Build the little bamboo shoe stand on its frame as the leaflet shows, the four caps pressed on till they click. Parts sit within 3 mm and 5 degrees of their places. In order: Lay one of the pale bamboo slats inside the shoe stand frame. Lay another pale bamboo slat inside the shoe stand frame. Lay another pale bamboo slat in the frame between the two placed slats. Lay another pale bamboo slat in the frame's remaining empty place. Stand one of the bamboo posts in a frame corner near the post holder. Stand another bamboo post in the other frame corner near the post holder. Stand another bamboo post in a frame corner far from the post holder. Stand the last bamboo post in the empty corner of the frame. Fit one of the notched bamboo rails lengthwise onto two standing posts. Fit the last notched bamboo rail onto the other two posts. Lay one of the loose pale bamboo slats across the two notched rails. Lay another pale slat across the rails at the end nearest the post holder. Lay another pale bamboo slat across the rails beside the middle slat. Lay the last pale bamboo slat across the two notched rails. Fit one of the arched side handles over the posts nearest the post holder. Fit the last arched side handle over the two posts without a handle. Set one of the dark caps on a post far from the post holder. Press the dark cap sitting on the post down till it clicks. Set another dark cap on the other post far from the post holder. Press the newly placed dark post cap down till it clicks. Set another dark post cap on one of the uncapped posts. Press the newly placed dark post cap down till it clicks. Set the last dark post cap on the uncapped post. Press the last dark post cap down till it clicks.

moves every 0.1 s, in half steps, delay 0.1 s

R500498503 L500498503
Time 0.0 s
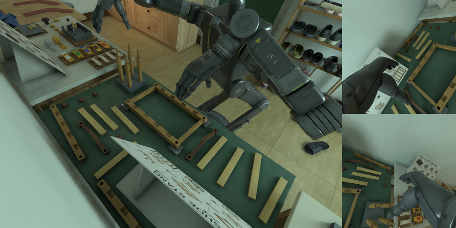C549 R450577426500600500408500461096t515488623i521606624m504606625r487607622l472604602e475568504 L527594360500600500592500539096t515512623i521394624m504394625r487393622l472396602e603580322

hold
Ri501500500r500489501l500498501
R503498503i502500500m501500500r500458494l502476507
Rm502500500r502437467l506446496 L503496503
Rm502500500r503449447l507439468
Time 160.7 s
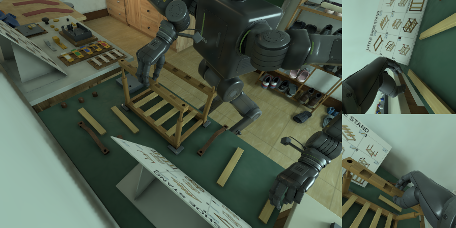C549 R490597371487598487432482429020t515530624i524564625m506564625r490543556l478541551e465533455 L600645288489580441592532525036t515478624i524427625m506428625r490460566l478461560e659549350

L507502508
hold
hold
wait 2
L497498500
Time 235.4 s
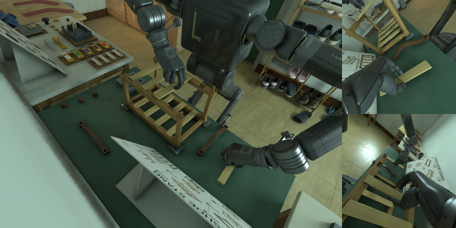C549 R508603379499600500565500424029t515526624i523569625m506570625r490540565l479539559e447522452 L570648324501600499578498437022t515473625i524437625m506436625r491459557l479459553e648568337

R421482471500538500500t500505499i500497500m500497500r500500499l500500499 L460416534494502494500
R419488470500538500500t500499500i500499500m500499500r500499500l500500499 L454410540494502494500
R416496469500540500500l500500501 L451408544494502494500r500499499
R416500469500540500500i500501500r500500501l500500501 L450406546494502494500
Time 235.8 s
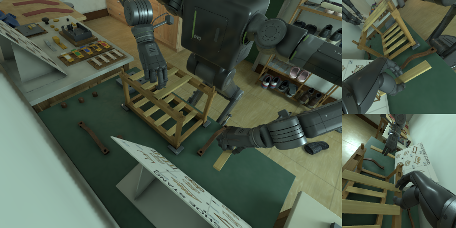C549 R492600372500600500542500409027t515526624i524568625m506568625r490540566l479539559e448519457 L561631331505600495577493437022t515473624i524436626m506436625r490458557l478458551e647567337

R416508469500540500500e502500499 L447406548494502494500
R417516471501538502500e491516496 L448410550494502494500
R417522471501538502500e483530494 L446412551494502494500
R421528474498538501500e479538491 L444414555494502494500
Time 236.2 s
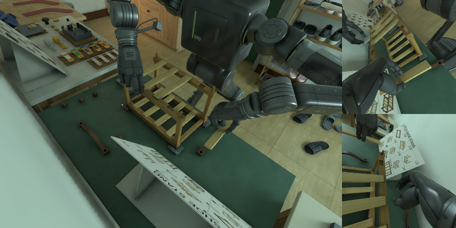C549 R475603366500600501516501401028t515525624i524568625m506568625r490540566l479539560e446522456 L551613341509599490575487436022t515473624i524436626m506436625r490458556l478458551e638575330

R423536474498538501500e476546490 L441418559494502494500
R427542477498540501500e475554489 L440422561494502494500e379516449
R427548477500540500500e478554482 L438434565494502494500e369502455
R433548478500538500500e480556481 L436450566494502494500e366492466
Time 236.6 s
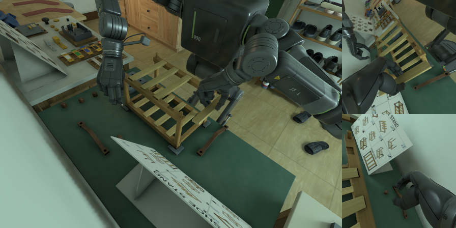C549 R460612361500600501488501401028t515525624i524568625m506568625r490540566l479539560e441532454 L539598352513598486574481435022t515473624i524436626m506436625r490458556l478458551e614579320

R434552480500538500500e483556482 L437474568495502496500
R436554481498540501500 L441500563497502495500
R438556480498540501500 L450524554496500498500
R441558481499538503500 L460540539496500498500
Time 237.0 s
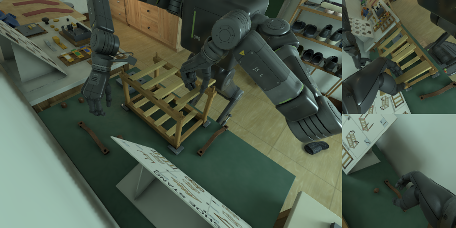C549 R447623356501600501462501408028t515525624i524569625m506568625r490540566l479539560e439543449 L527597364516597482572476435022t515473624i524436626m506436625r490458556l478458551e592579317

R442558482501538502500 L472540527
R444558481500538500500 L482530517499502498500
R449552483498534501500e502552471 L492516509
R460542486498528501500e502550476
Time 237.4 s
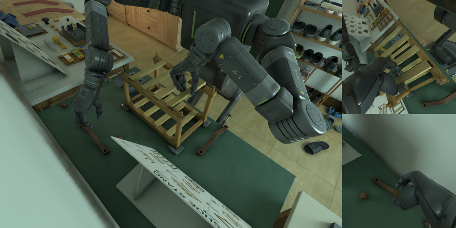C549 R435635352501600501440501420029t515525624i524569625m506568625r490540566l479539560e439552443 L523603368517597481571474435022t515473624i524436626m506436625r490458556l478458551e586582318

R469530490500522500500e504538482
R480518493500514500500
R490510499
R497502499499502503500
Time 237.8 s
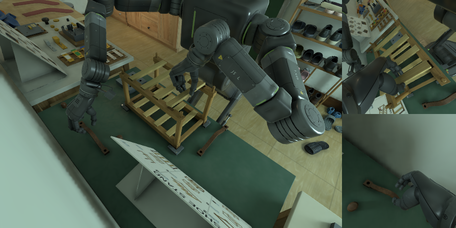C549 R430640350501600501431501427029t515525624i524569625m506568625r490540566l479539560e440557440 L523603368517597481571474435022t515473624i524436626m506436625r490458556l478458551e586582318

L501498502
R501498502
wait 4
R503496501
L503498501
hold
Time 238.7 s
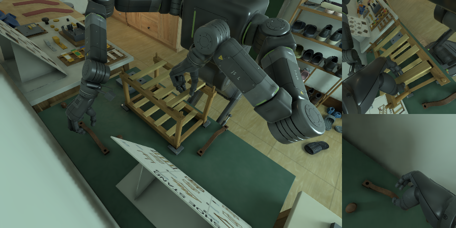C549 R430640350500600501431501428029t515525624i524569625m506568625r490540566l479539560e440557440 L523603368517597481572475435022t515473624i524436626m506436625r490458556l478458551e587583318

hold
hold
L502502503
L502506503
L505508504
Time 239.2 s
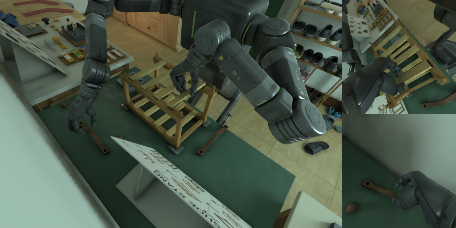C549 R430640350500600501431501428029t515525624i524569625m506568625r490540566l479539560e440557440 L523604368517597481571475435022t515473624i524436626m506436625r490458556l478458551e587583318

L505506504502498499500
L504510502
L501512502
L505510504
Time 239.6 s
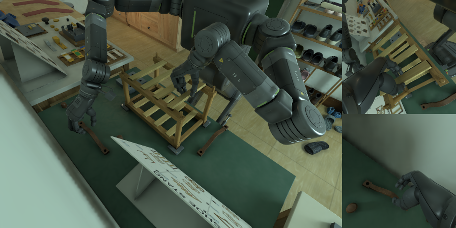C549 R430640350500600501431501428029t515525624i524569625m506568625r490540566l479539560e440557440 L524606368518597482572475435022t515473624i524436626m506436625r490458556l478458551e588584319

L508504509501502497500
L507504508502500496500
L500504504504500495500
L495502503504500500500
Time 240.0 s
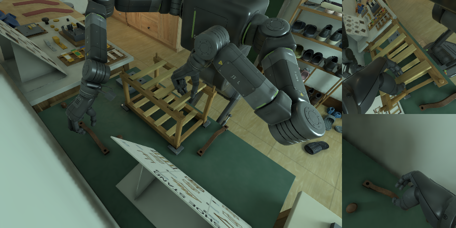C549 R430640350500600501431501428029t515525624i524569625m506568625r490540566l479539560e440557440 L525608369519597483571474435022t515473624i524436626m506436625r490458556l478458551e588585319

L493500504505502504500
L497498502509502511500
L501498497516500516500
L506500494519500521500
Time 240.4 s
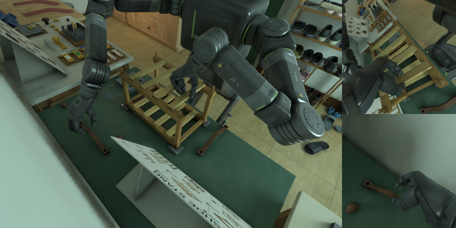C549 R430640350500600501431501428029t515525624i524569625m506568625r490540566l479539560e440558439 L523608369515598488572481433022t515473625i524437626m506436625r490458556l478458551e592587319

L508502493520500523500
L509502495516500516500
L505502497510498510500
L502500499
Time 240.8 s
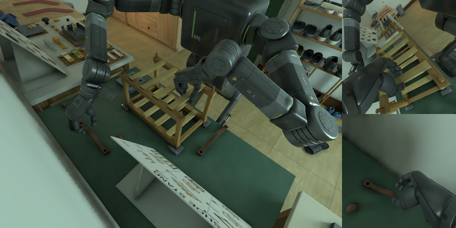C549 R430640350500600501431500428029t515525624i524569625m506568625r490540566l479539560e440557440 L524608368502600501573499432022t515473625i524437626m506436625r490458556l478458551e604590321

hold
L501500502
hold
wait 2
R502508503499502498500 Lt500495499i499503499m500502499
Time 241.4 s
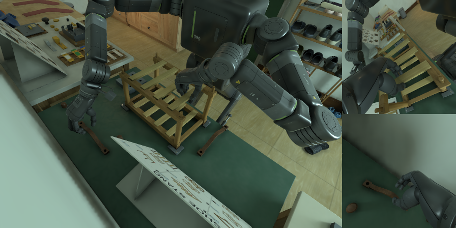C549 R430640350500600501431501428029t515525624i524569625m506568625r490540566l479539560e440558439 L524608368501600502574500432022t515473625i524437626m506436625r490458556l478458551e605590321

R502518503 Lt501500500i500501500m500501500
R502528503 Lt500501500i500499500m500499500
R502528503 Lt500502500i500498500m500498500
R504524502 Lt500502500i500497500m500497500
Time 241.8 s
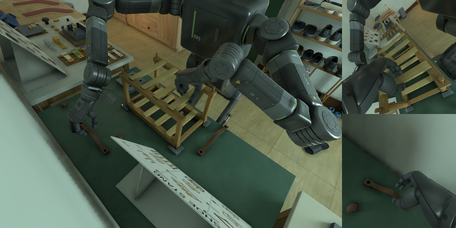C549 R431645351501600500430501428029t515525624i524569625m506568625r490540566l479539560e440561439 L524608368501600502574500432025t515475625i524435626m506434625r490458556l478458551e605590321

R501516502t500503500i500498500m500497500 Lt500503500i500497500m500497500
R501508502t500505500i500495500m500495500 Lt500505500i500493500m500494500r500500503l500501503
R501504502t500505500m500495500 Lt500503500r500501504
R501502502t500505500i500495500m500495500 Lr500503504l501502506
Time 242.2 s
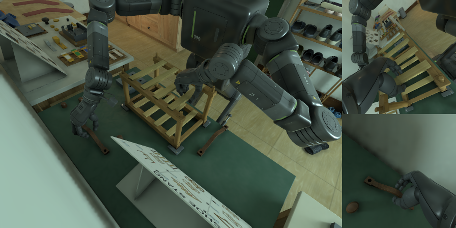C549 R431648351501600500430501428020t515529624i524565625m506564625r490540566l479539560e440563439 L524608368501600502574500432035t515479625i524429626m507429625r490458559l478459553e605590321

Rt500504500i500495500m500495500 Li500499500r500501505l500501504
Rt500504500i500495500m500495500 Ll500500503
Rt500504500i500495500m500495500 Lr500500504l500500502
Rt500501500i500499500m500499500 Lr500500502
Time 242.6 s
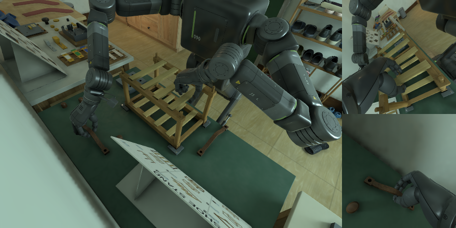C549 R431648350501600500430501428013t515531625i524560626m506559626r490540566l479539560e440563438 L524608368501600502574500432037t514479625i523427626m507428625r490460564l478460558e605590321

Rt500506498i500498499m500498498r500500499l500500499 Lr500500502l500500501
Rt501510497i499497499m500497498r500500497l501500497 Ll500500501
Lr500500501
Ri499495498m499495498r500500497
Rr500500497l501500497
Ll501501501
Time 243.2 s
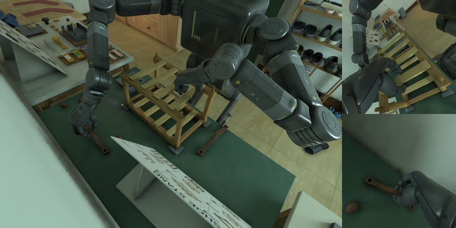C549 R431648351501600500430501428012t516533624i524560625m506560625r490540563l479539557e440563438 L524608368501600502574500432037t514479625i523427626m507428625r490460566l478460559e605590321

R501492502r500500497 L501494502
R501484502i499496499r500500497l500500498 L501484502
R501470502500498500500e499478503 L504472500t501498500i500502500m500501500
R502458503500492500500e497468511 L511460496t501493499i500504499m500503499r500500499l500499499
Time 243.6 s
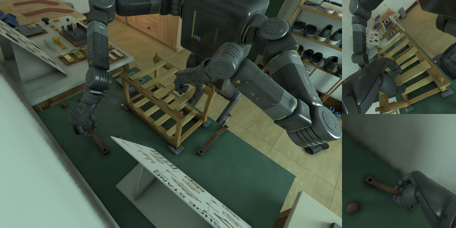C549 R431647350501600500430501428012t516533624i523560625m506559625r491540559l479539554e440561439 L524607368501600501574500432037t515479625i523427626m507428625r490460566l479461560e604589321

R502440503500482500500r499501498l500501498e493464520 L527462487500502500500t500497500m500503500r500500501l500499500
R504424507500472500500e490458531 L547474478t500497500m500502500r499500500
R505410513500464500500e489450538 L566498467r500500501
R510402517500460500500 L580518459500502500500t500501500i500499501m500499500
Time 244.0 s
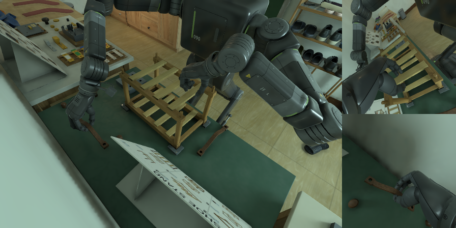C549 R431634351501600501442501419012t516533624i523560625m506559625r490540557l479540552e438552445 L531601364501600501573500432029t515475624i523431625m506430625r490460566l479460560e615585321

R517400525500460500500t500509498r500502499l500501499 L583540460t500501500i500500501m500501500l500501500
R521404534500460500500 L575560467498502501500
R525410544499458498500 L561578474497502499500i500501500m500501500
R529416550499458498500e492472567 L549590481
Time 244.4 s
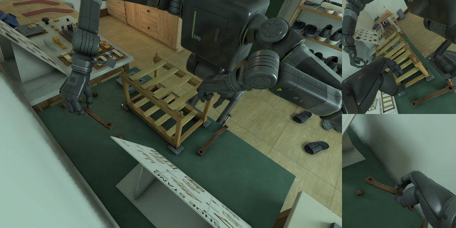C549 R435615356500600501466501406012t515533625i523560625m506560625r490542556l478541551e436545457 L547610356500600501572501431030t515475624i523431626m506431625r490460566l479461560e639577331

R535424558500458500500 L540596489500502500500
R541432564500460500500 L536594491498502501500
R545438571500458500500 L535586492498502501500
R549446574502458499500 L528572493
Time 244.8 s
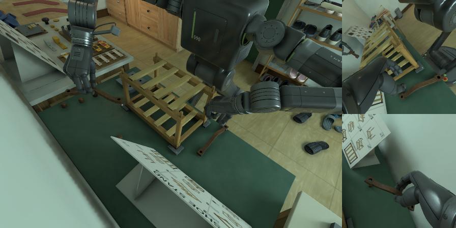C549 R442600368500600500494500400012t515533625i523560625m506560625r490542556l478541551e435542471 L555630354500600500571500430029t515475624i524431626m506431625r490460566l479461560e646571336

R552450576502458499500e499500567 L520552495
R552454576502460499500e501500564 L512532498
R555458577502460499500e502504561 L506516499
R555466577502460499500e504508555 L503506501500502500500
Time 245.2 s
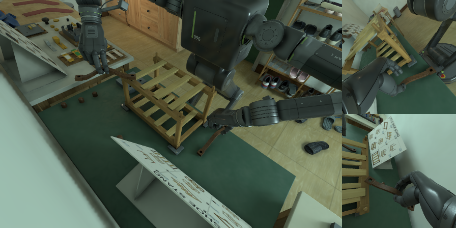C549 R453590383500600500523500403012t515533625i523560625m506560625r490542556l478541551e435542484 L559640352500600500571500430029t515475624i524431626m506431625r490460566l479461560e647570337

R559474579501458497500e504514553
R560484581501458497500e505516554
R561496580500460500500
R560508578502460499500
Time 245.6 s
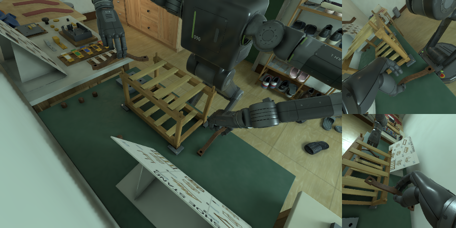C549 R465585398500600499550499413012t515533625i523560625m506560625r490542556l478541551e436545495 L559640352500600500571500429029t515475624i524431626m506431625r490460566l479461560e647570337

R553518569502464499500
R541522557502470499500
R531522542502478499500
R520516528502484499500
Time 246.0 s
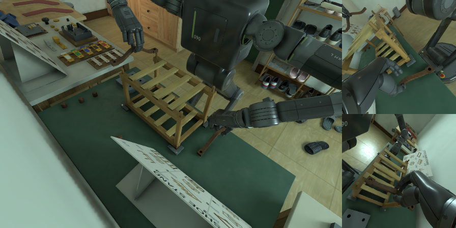C549 R475589411500600499568499427012t515533625i523560625m506560625r490542556l478541551e437550502 L559640353500600500571500429029t515475624i524431626m506431625r490460566l479461560e647570337

R511510515502492499500
hold
Rt499509497m500496499r500501499l500501500
hold
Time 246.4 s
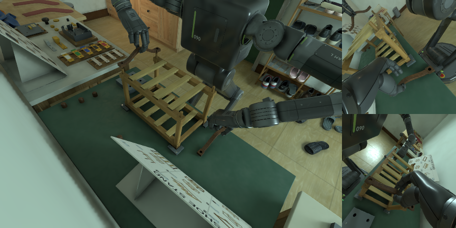C549 R477591414500600500572499431012t515533625i523560625m506560625r490542556l478541551e437550503 L559640352500600500571500429029t515475624i524431626m506431625r490460566l479461560e647570337

hold
hold
hold
hold
